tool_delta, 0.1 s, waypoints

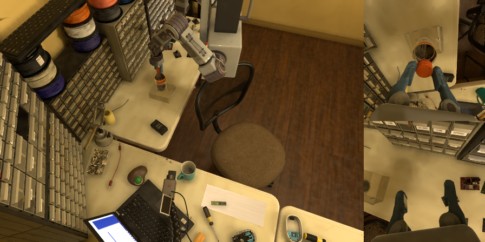R -129 1070 1313, -54 84 -7, -14 0 99, 72. L -163 1037 1017, 0 100 0, 67 0 -74, 29. Base. Camera 1282, -2 85 53, 100 2 0

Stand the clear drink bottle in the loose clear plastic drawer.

R500499501500500499500 L498500556500500500472 B500500500
